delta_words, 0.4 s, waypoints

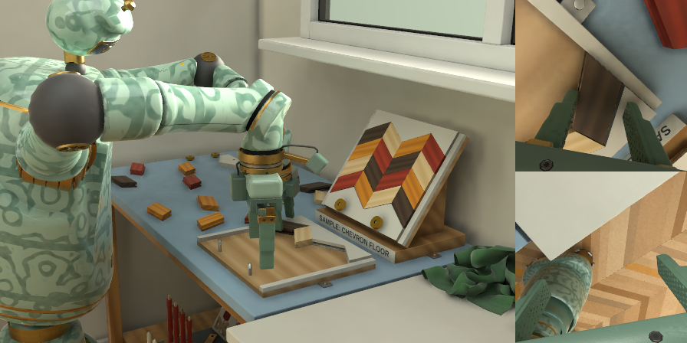R 5 413 985, 0 100 0, 14 0 -99, 110. L 64 587 1561, 13 97 22, 49 -25 83, 48. Base. Camera 628, 0 29 96, 100 0 0

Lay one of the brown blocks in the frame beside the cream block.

R right 0 L right 5 down 1 away 3 tipaway 0 close 1 B500500500
